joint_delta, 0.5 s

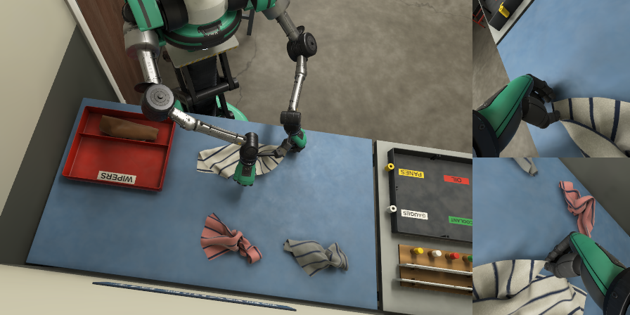R joints 85 16 -104 69 67 -72 93, 561 -51 884, -24 16 -96, 81 -52 -29, 0, tips 14 40 125, 19 51 126, 4 49 125, -13 47 122, -28 49 109. L joints 43 30 -52 87 29 -94 92, 509 171 846, -18 -24 -95, -58 -76 30, 26, tips 15 -26 124, 21 -67 126, 4 -67 125, -12 -68 121, -28 -70 109. Torso joints 330. Base. Camera 848 -331 2083, -29 21 -93, 43 90 7

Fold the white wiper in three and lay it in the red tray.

Rt503523491i500487495m501494497r500501500l500500500 L489493493524490485522501t500500500i500501500m500500500r500500500l500501500 B500500500
